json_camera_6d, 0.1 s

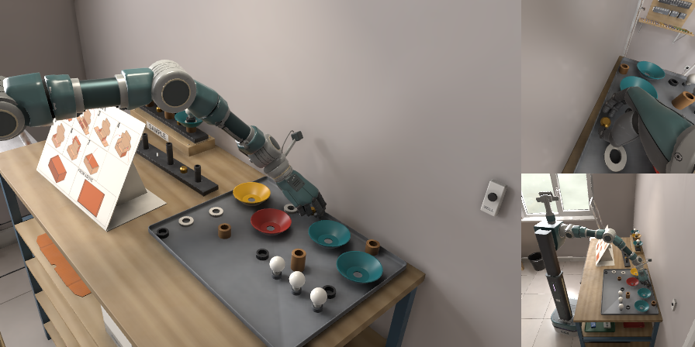R 145 97 1328, 29 63 72, 66 41 -63, 27, tips 15 26 124, 23 68 125, 6 68 126, -10 40 66, -22 39 60. Base. Camera 787, 3 -86 -52
{"arm": {"position": [0.145, 0.097, 1.328], "rotation": [0.694, -0.657, 0.295, 0.659, 0.414, -0.628], "gripper": 0.027, "thumb": [0.015, 0.026, 0.124], "index": [0.023, 0.068, 0.125], "middle": [0.006, 0.068, 0.126], "ring": [-0.010, 0.040, 0.066], "little": [-0.022, 0.039, 0.060]}, "base": [0.000, 0.000, 0.000]}

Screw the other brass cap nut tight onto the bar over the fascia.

{"arm": {"position": [0.144, 0.100, 1.330], "rotation": [0.693, -0.659, 0.294, 0.659, 0.413, -0.628], "gripper": 0.019, "thumb": [0.015, 0.030, 0.124], "index": [0.023, 0.064, 0.125], "middle": [0.006, 0.062, 0.125], "ring": [-0.011, 0.040, 0.066], "little": [-0.021, 0.039, 0.060]}, "base": [0.000, 0.000, 0.000]}
